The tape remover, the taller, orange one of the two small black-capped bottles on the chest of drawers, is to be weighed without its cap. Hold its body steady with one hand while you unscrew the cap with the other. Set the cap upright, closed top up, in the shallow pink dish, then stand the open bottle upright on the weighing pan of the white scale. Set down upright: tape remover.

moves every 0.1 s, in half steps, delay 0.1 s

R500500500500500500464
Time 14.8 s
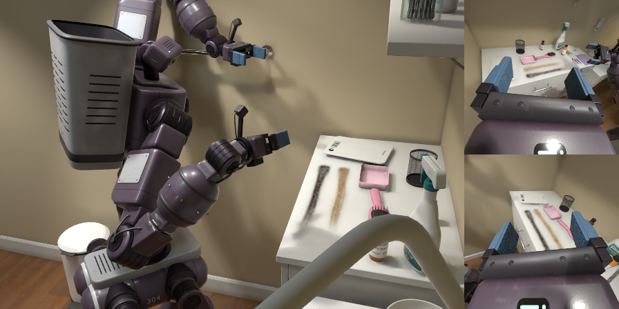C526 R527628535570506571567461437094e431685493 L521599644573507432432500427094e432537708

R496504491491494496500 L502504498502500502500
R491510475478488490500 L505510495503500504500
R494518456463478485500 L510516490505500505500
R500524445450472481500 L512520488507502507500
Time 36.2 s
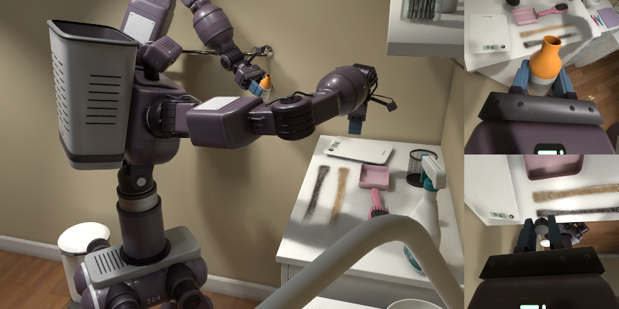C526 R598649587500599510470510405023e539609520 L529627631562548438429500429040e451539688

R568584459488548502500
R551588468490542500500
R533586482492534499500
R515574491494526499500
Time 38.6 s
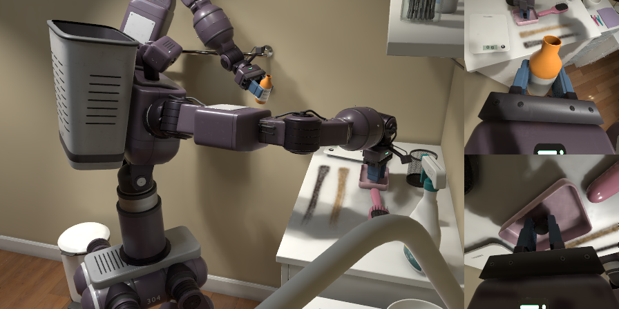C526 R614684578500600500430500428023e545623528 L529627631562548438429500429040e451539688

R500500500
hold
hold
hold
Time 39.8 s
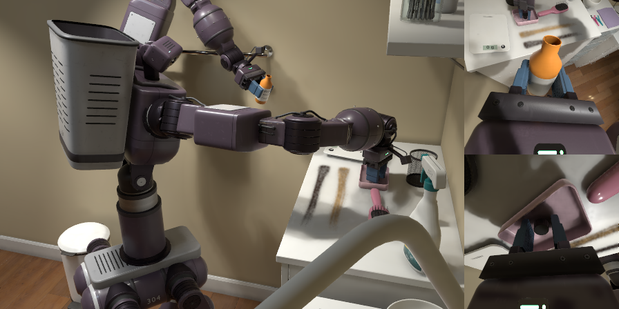C526 R614684577500600500430500429038e545623528 L529627631562548438429500429040e451539688

R500492502
R498468502
R493438505502494498500
R478412514506478491500
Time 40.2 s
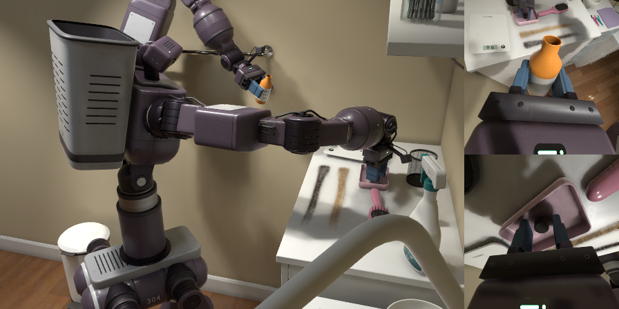C526 R614682578500600500430500429037e545622528 L529627631562548438429500429040e451539688

R462404527512464486500
R448404536513458483500
R439412542514458485500
R431418545512458486500e471460467
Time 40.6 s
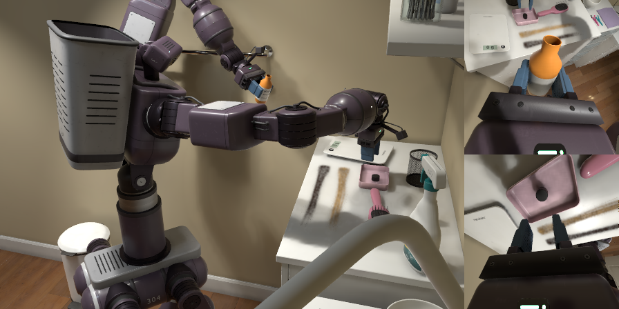C526 R607664582508599507446510416037e540614520 L529627631562548438429500429040e451539689

R428422548512458486500e472460471
R426422550512460486500
R424424551512460486500
R424424551514460485500
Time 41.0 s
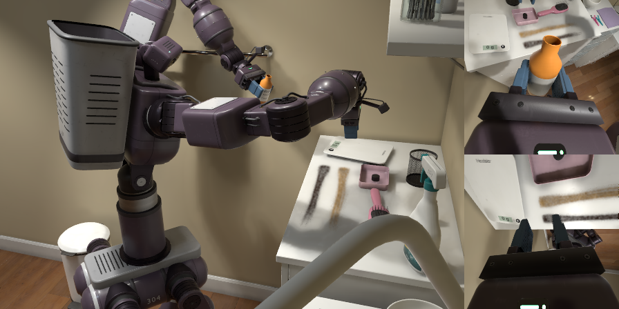C526 R593648592516597518474521406037e534607514 L529627631562548438429500429040e451540689

R424422549514460485500
R424422549512460486500
R424422551512460486500
R424424551512460486500
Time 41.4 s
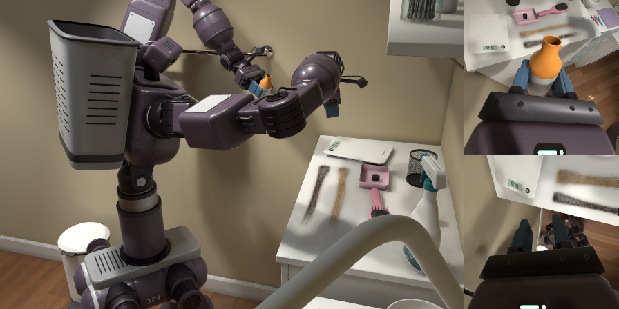C526 R577632601520593530503530405037e531602511 L529627631562548438429500429040e451540689

R424424551512460486500
R422424549512460486500e500480510
R420424551512460486500e502478512
R418428552514460485500
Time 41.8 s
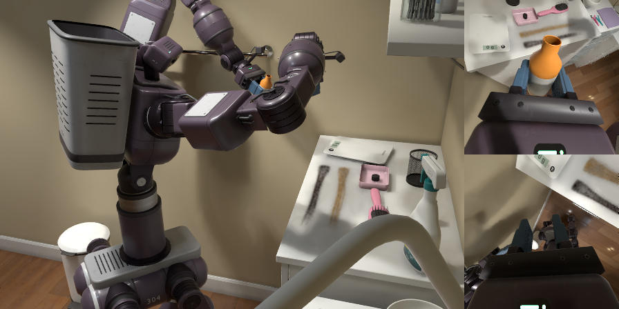C526 R562617612519588542533535412037e530599512 L529627631562548438429500429040e451539689

R414440554512460486500
R411460555510462488500
R412484555510468490500
R427512546509478492500
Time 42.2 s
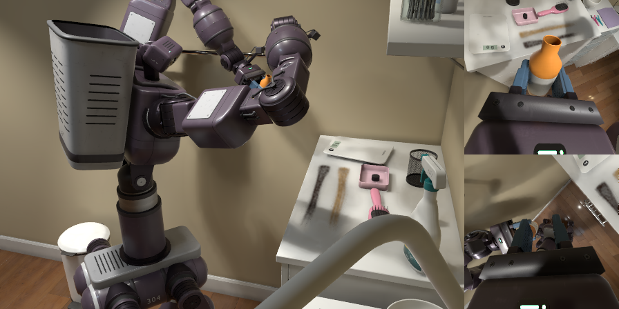C526 R544605622515583554559536428037e533596516 L529627631562548438429500429040e451539688

R447532534505486495500
R468542524
R484536515e505502503
R493520505
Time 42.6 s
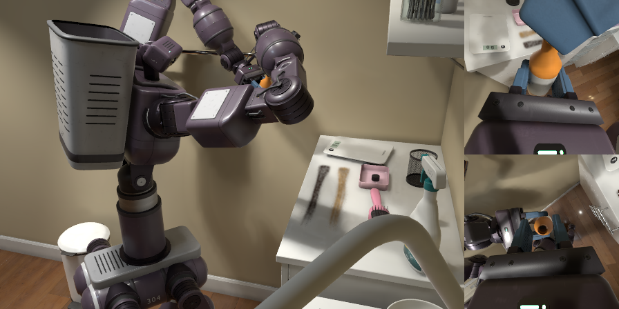C526 R533610630512580558568536436037e536597521 L529627631562548438429500429040e451539688

R498506500
hold
hold
R500500500500500500463
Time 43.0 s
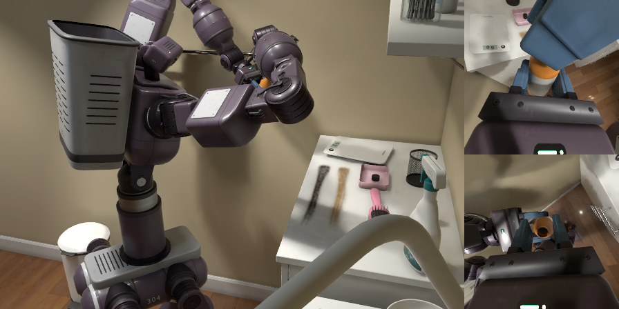C526 R532612631512580558568536436037e536597521 L529627631562548438429500429040e450540689

hold
hold
hold
hold
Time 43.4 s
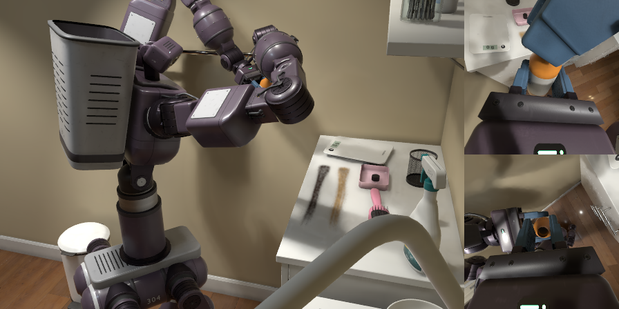C526 R532612631512580558568536436020e536597521 L529627631562548438429500429040e451540689

hold
hold
hold
L500500500500500500540
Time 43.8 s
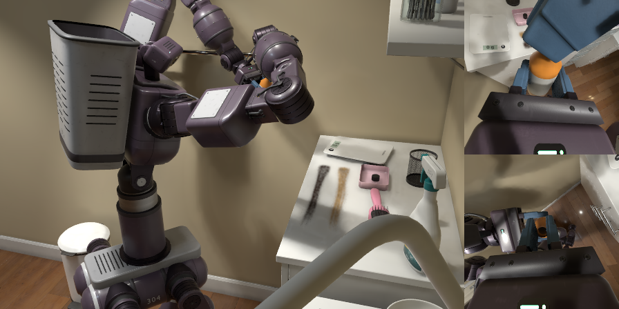C526 R532612631512580558568536436018e536597521 L529627631562548438429500429040e451540689

L500500500500500500540
L500500500500500500540
L500500500500500500540
L500500500500500500529
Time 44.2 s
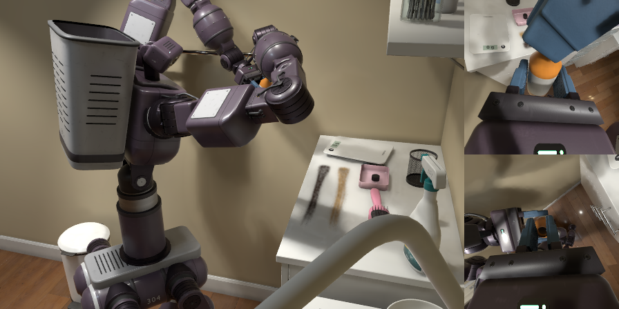C526 R532612631512580558568536436018e536597521 L529627631562548438429500429053e450540689

hold
hold
hold
R505500495
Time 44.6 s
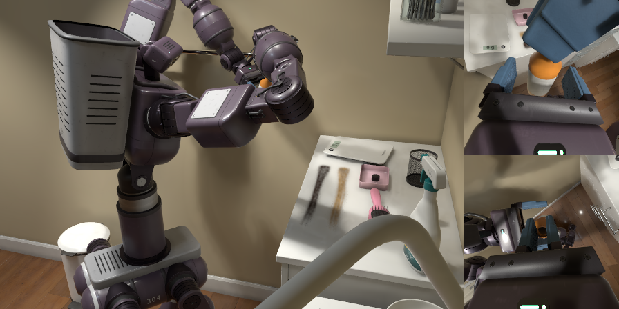C526 R532612631512580558568536436018e536597521 L529627631562548438429500429082e450540689

R517500483
R535500469
R557504459498502498500
R578512461495506497500
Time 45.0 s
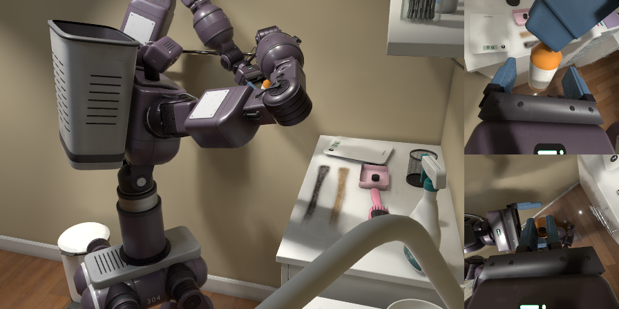C526 R535612628512580558568536436018e534597517 L529627631562548438429500429082e451540689

R593524475493512495500
R602534491491516494500
R606540503488518492500
R605540509488518492500e531518537
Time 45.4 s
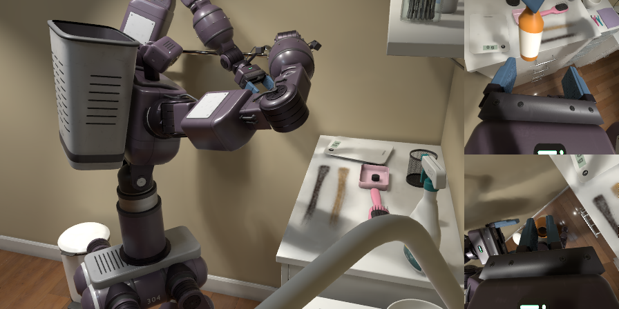C526 R553617622518582554565531430018e533600515 L529627631562548438429500429082e451540689

R606540511486518492500e532514541
R606540511488520492500
R606540511488520490500
R606540511488520490500
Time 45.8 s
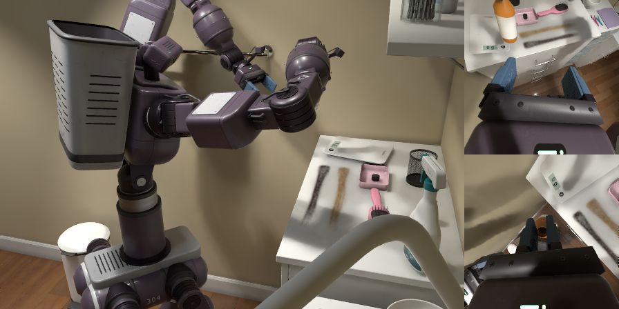C526 R574624624528585544556522420018e539604522 L529627631562548438429500429082e451539688

R606538511486518490500
R604540511486520492500
R604540513488520492500e527514560
R604542513488520490500
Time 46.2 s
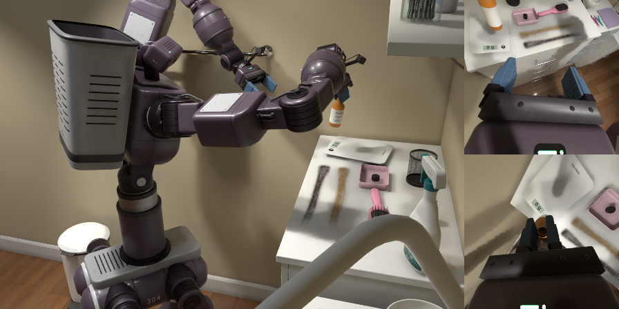C526 R596633625538587531546512412018e546608533 L529627631562548438429500429082e450539688

R598546510488518490500
R581556509490514492500
R556562508493510495500
R529562505497506496500
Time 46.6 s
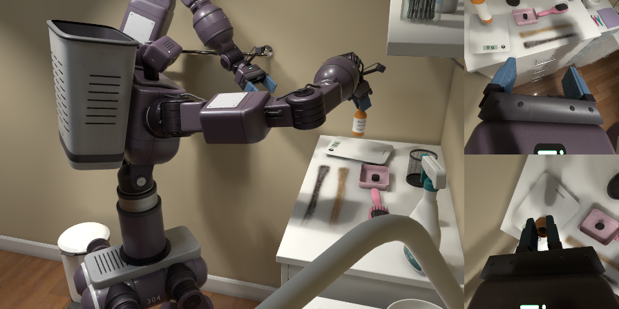C526 R615642627545587519535502407018e550612544 L529627631562548438429500429082e451539688

R509552502
R502538502
R500520502
R500506502
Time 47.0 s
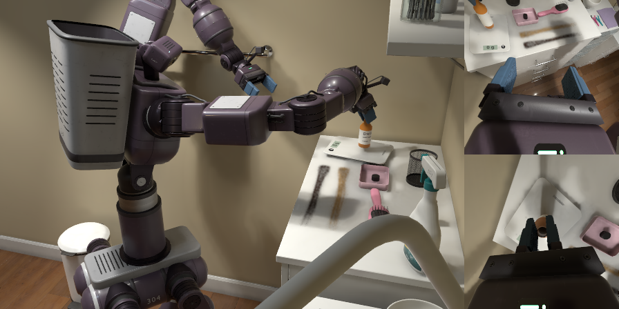C526 R619653628547587517533501406018e551617547 L529627631562548438429500429082e451539688

R498500500
hold
hold
R500504500
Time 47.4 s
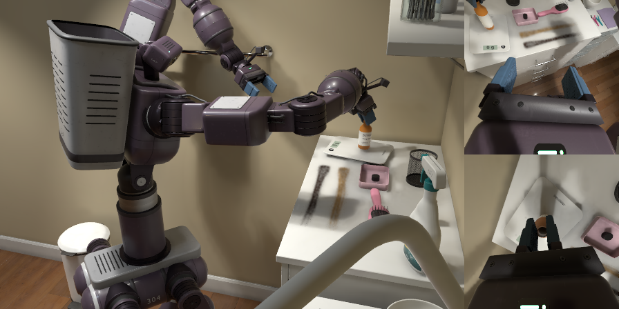C526 R619654628547587517533501406018e552618547 L529627631562548438429500429082e451539688

R500508500
R500510500
R500508500
R500508500
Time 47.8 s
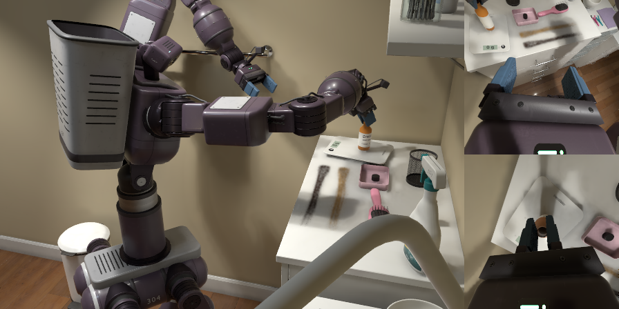C526 R619655628547587517533501406018e552618547 L529627631562548438429500429082e451539688

R500508500
R498508500
R500500500
hold
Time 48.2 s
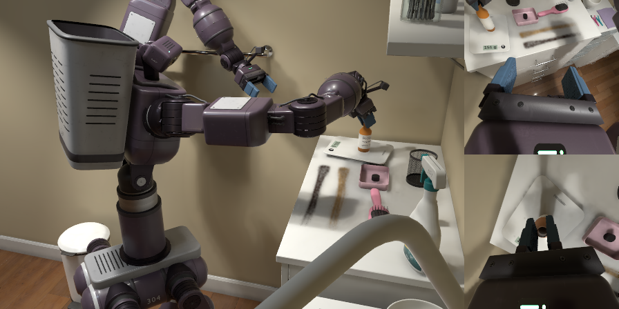C526 R619657628547586517533501406018e552619547 L529627631562548438429500429082e451539688

hold
hold
hold
hold
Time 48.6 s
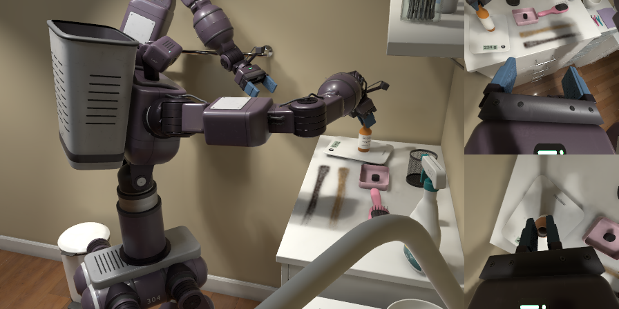C526 R619657628547587517533501406018e552619547 L529627631562548438429500429082e451539688

R500500500500500500532
hold
hold
hold
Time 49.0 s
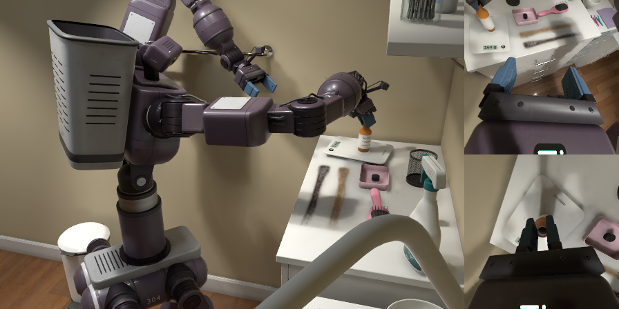C526 R619657628547587517533500406018e552619547 L529627631562548438429500429082e451539688

hold
hold
hold
R500488500
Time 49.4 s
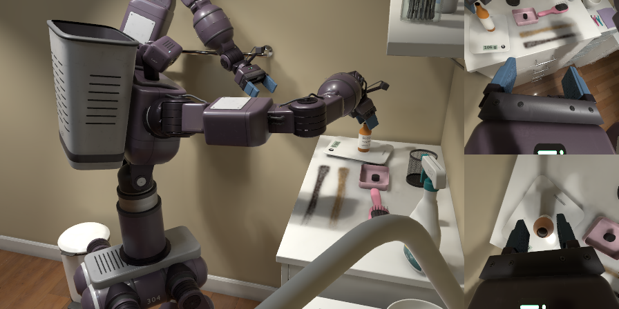C526 R619657628547587517533500406050e552619547 L529627631562548438429500429082e451539688

R500470500
R496446499
R491428498
R487422496498498500500
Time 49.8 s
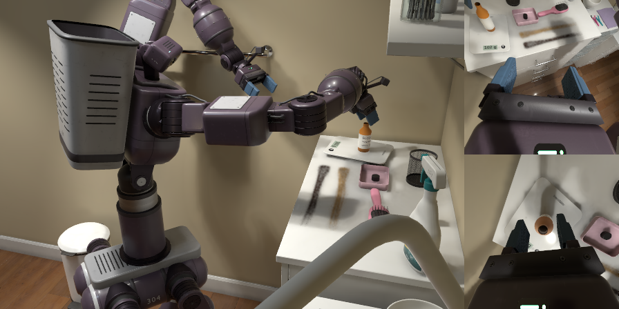C526 R619651628547587517533501406050e551617547 L529627631562548438429500429082e451539688

R487426496
R489450496
R495476497
hold
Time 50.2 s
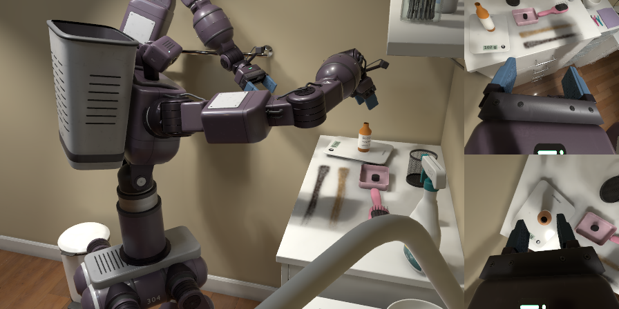C526 R616637627547587517534500406050e551611546 L529627631562548438429500429082e451539688

hold
hold
hold
hold
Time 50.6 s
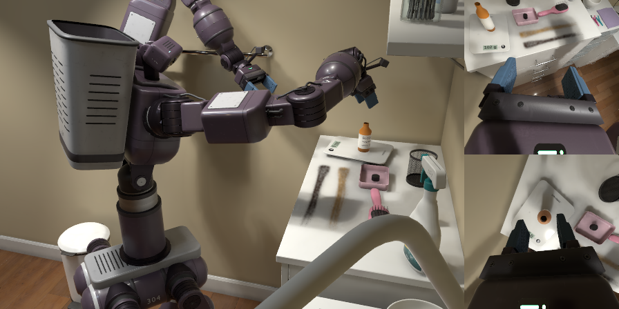C526 R616637627547587517534500406050e551611546 L529627631562548438429500429082e451539688

hold
hold
hold
hold
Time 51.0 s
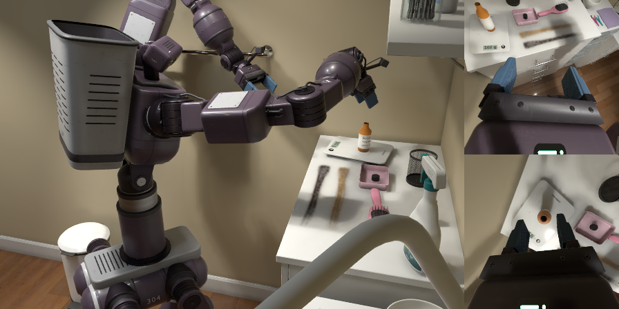C526 R616637627547587517534500406050e551611546 L529627631562548438429500429082e451539688

hold
hold
hold
hold
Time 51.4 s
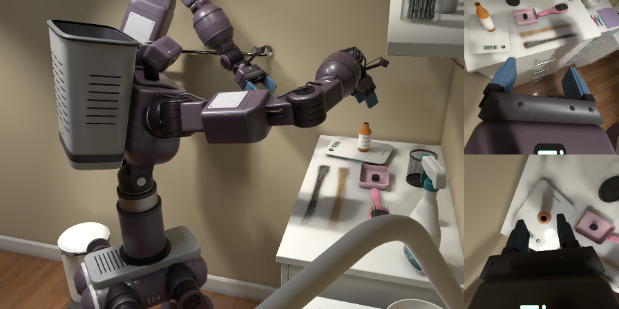C526 R616637627547587517534500406050e551611546 L529627631562548438429500429082e451539688

done
